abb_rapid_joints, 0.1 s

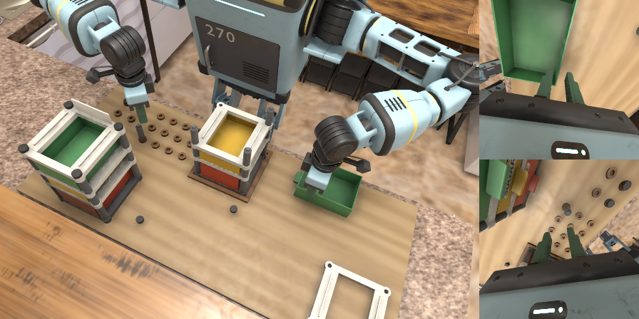R joints 114 34 -95 111 -82 88 -59, 412 -120 157, 0 0 -100, -70 -72 0, 31. L joints 123 73 -118 122 -89 80 -42, 372 358 90, 0 0 -100, 100 2 0, 24. Torso joints 495. Base. Camera 851 343 845, -52 -21 -83, -44 90 5
T_ROB_R: MoveAbsJ [113.5,33.6,-95.2,111.2,-81.8,87.5,-58.7], vmax, fine, tool0;
T_ROB_R: g_MoveTo 30.6;
T_ROB_L: MoveAbsJ [123.1,72.6,-117.8,121.7,-89.4,79.5,-41.5], vmax, fine, tool0;
T_ROB_L: g_MoveTo 23.5;
Set_torso [495.0];
Set_base [0.0,0.0,0.0];

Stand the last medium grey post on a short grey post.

T_ROB_R: MoveAbsJ [110.2,37.9,-97.4,114.1,-86.2,85.2,-60.0], vmax, fine, tool0;
T_ROB_L: MoveAbsJ [123.1,72.6,-117.8,121.6,-89.5,79.5,-41.6], vmax, fine, tool0;
Set_base [0.2,0.0,0.0];
